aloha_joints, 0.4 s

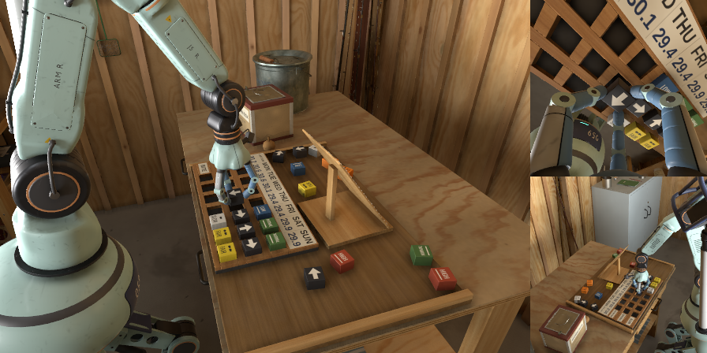R joints -16 6 132 -5 31 95, 306 93 77, 0 0 -100, 26 -97 0, 40, tips 0 -28 146, 24 14 146, -24 14 146. Torso joints 211. Base. Camera 200 -645 586, 21 82 -53, 96 -27 -4
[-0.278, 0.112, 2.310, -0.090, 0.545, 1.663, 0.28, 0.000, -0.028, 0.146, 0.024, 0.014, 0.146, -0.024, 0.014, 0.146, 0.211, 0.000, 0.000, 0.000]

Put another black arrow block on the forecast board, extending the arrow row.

[-0.279, 0.124, 2.312, -0.092, 0.531, 1.667, 0.18, 0.000, -0.025, 0.146, 0.020, 0.011, 0.145, -0.020, 0.011, 0.145, 0.211, 0.000, 0.000, 0.000]
